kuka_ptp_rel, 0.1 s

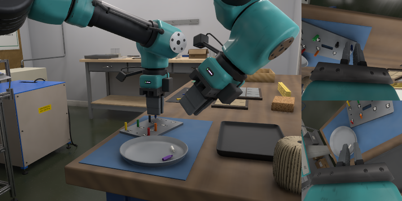R joints -7 51 70 26 66 95, 709 -92 95, -13 67 -73, 97 -6 -23, 14. L joints -14 70 45 -21 71 126, 828 92 32, 0 1 -100, 97 24 0, 12. Camera 249 -349 224, 77 60 -22, 62 -79 -2

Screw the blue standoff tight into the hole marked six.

R: GRIP(13.3)
L: PTP_REL {A1 0.05, A2 0.12, A3 -0.31, A4 0.28, A5 0.22, A6 11.00}
